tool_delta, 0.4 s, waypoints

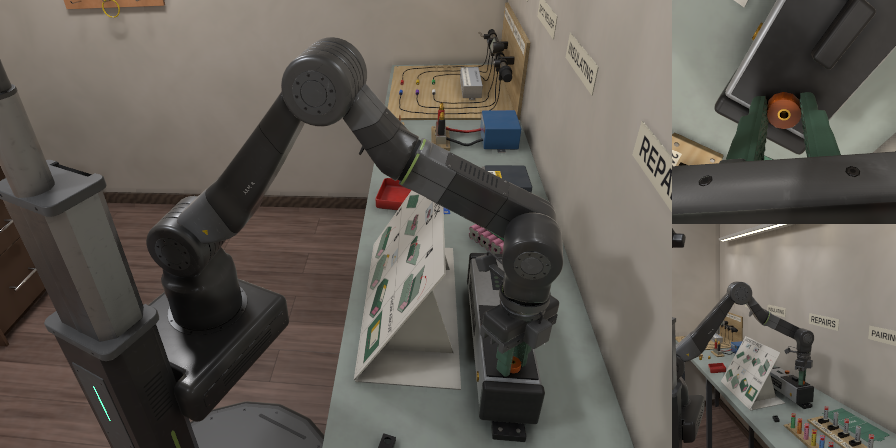R 239 672 579, 0 100 0, 86 0 50, 25. Base. Camera 787, -4 56 83, 100 6 0

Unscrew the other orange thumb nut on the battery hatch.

R499499500500500463515 B500500500
